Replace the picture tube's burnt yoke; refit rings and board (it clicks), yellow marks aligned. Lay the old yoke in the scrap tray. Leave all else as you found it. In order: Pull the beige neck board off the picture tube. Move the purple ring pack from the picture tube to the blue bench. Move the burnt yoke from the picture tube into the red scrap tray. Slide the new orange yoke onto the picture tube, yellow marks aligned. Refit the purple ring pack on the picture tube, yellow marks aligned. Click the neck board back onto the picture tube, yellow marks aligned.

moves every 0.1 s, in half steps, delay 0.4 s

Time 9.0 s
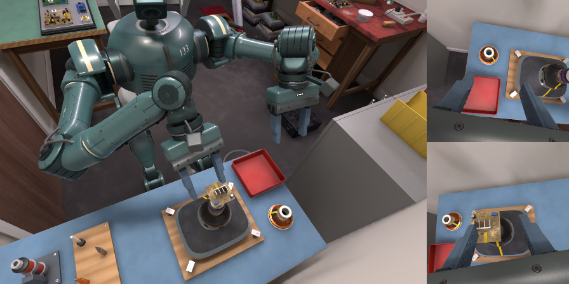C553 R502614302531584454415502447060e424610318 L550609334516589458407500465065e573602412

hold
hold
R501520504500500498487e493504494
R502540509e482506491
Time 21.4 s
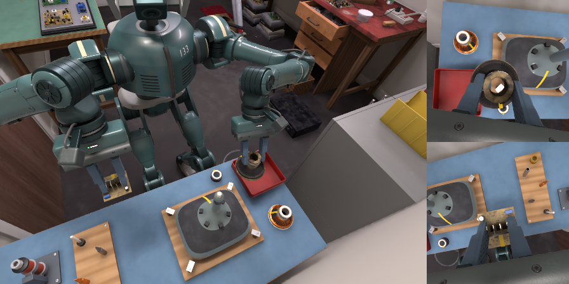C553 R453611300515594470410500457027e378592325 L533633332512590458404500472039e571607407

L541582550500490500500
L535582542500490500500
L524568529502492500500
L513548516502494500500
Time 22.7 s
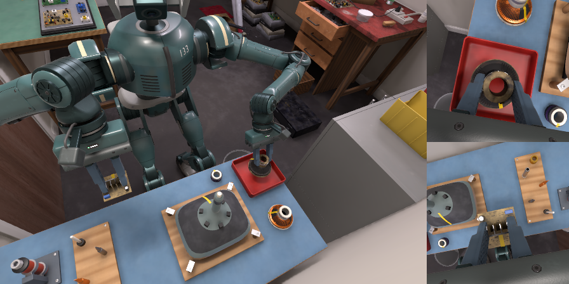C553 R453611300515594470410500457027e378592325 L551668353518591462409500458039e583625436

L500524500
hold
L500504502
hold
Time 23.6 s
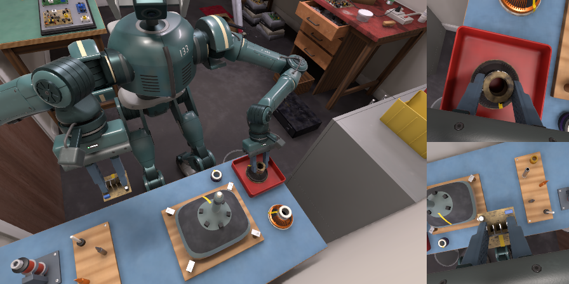C553 R453611300515594470410500457027e378592325 L551680353518590461409500458039e582630438

L499484506e503488505
L496470507500498500500e504478501
L502468492500494500500e501484488
L512472468500490500500
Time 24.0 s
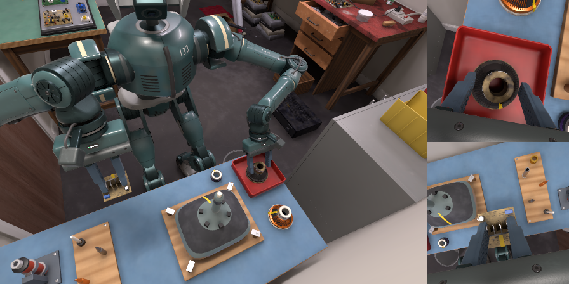C553 R453611300515594470410500457027e378592325 L551680353518590461409500458066e582631438

L523480440500488500500
L531488417500488500500
L534494407502488500500
L536498406500488500500
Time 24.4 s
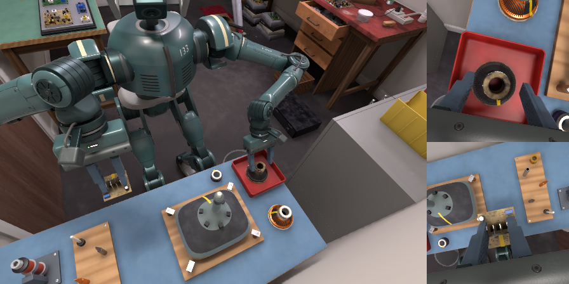C553 R453611300515594470410500457027e378592325 L551675352519590461410500455066e582628437

L536502406500488500500
L535502410500488500500
L526502428498490500500
L518500451499492498500
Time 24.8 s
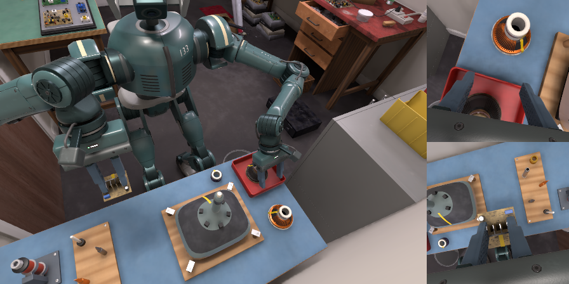C553 R453611300515594470410500457027e378592325 L558672334522591464415500447066e579627423

L510500476499494498500
hold
hold
L500500500
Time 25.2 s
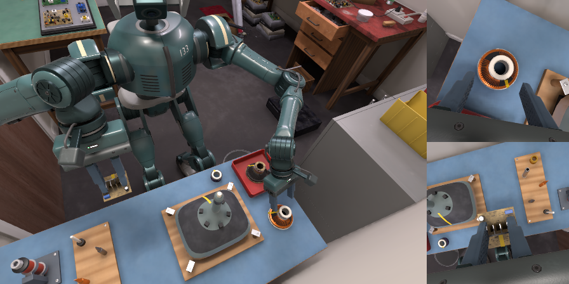C553 R453611300515594470410500457027e378592325 L564673317525591466420500441066e572627409

L500504498
L506518493
L509534490
L509536488
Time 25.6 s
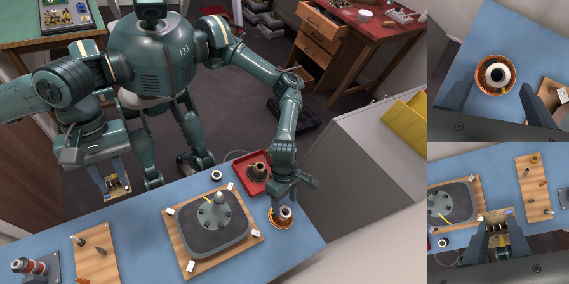C553 R453611300515594470410500457027e378592325 L565673315527590466421501439066e570627406

L509528490
L505516495
L500506498
hold
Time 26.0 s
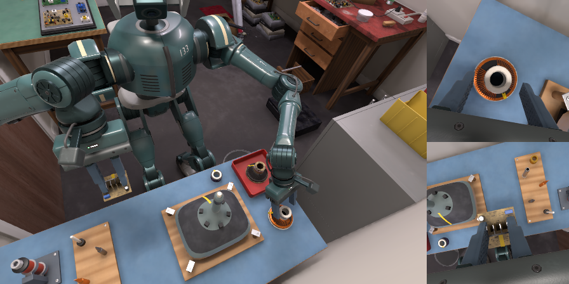C553 R453611300515594470410500457027e378592325 L567678313527590466421501439066e569629405

hold
L500502498500500500460
L500504498500500500460
L500504500500500500460
L500502500500500500460
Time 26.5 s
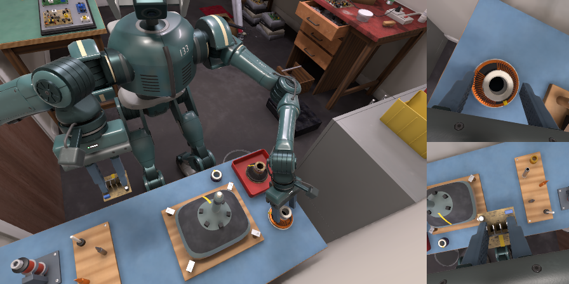C553 R453611300515594470410500457027e378592325 L567681312527590466421501439066e568630405

L502500500500500500460
L500496500500500500490
L500476500500500500490
L496450499500504500490
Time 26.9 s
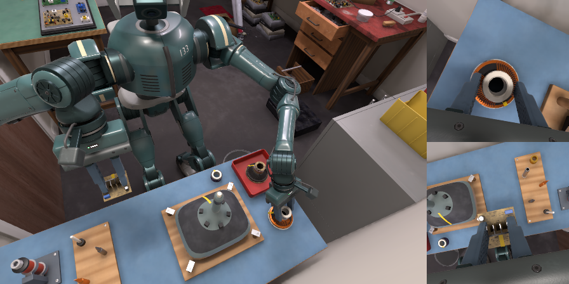C553 R453611300515594470410500457027e378592325 L567681312527590466421501439043e568631404

L484422498500512500500
L470408497500518500500
L460402494500524500500
L454406493500526500500
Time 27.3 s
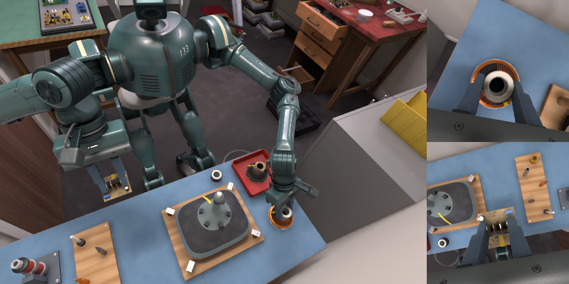C553 R453611300515594470410500457027e378592325 L567680312527590466421501439039e568630404

L451408492500528500500
L449408491500528500500
L445410490500526500500
L441414489500526500500
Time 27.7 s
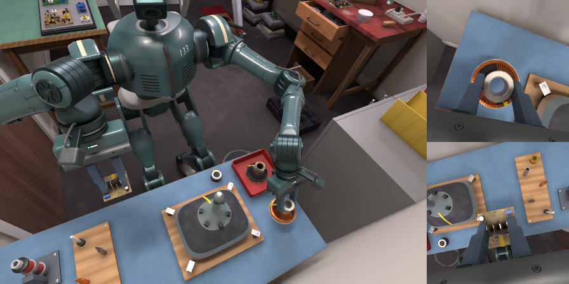C553 R453611300515594470410500457027e378592325 L562661311522590463414501450039e569622404

L438418491500528500500
L436418490500528500500
L433422489500526500500
L427424488500528500500
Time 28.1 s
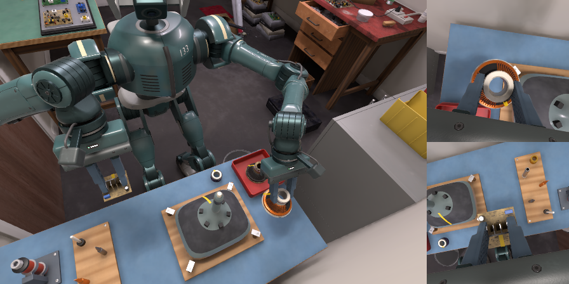C553 R453611300515594470410500457027e378592325 L550641309514590460405501469039e566613400

L423430487498528500500
L419440488498526500500
L415458487500526500500
L419478486500526500500
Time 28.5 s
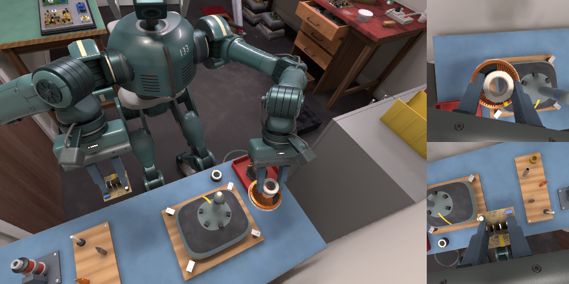C553 R453611300515594470410500457027e378592325 L536623307505591458401501489039e559603394

L435500488500522500500
L454512493500516500500
L478510497500508500500
hold
